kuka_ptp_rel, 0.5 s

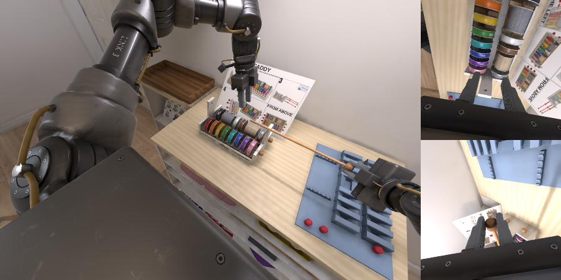R joints 99 38 -109 129 -38 -46 60, 559 -120 211, 70 40 -59, -64 -2 -77, 21. L joints 116 33 -122 83 -66 31 54, 600 278 239, 0 -20 -98, 100 4 0, 40. Torso joints 753. Base. Head 40 50. Camera 110 48 625, 49 41 -77, 64 -77 0

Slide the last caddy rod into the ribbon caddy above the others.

R: PTP_REL {A1 -13.53, A2 14.80, A3 0.94, A4 -9.62, A5 29.64, A6 9.57, A7 -39.50}
R: GRIP(11.7)
L: PTP_REL {A1 -0.31, A2 -0.31, A3 -0.15, A4 -0.84, A5 0.03, A6 0.20, A7 -0.49}
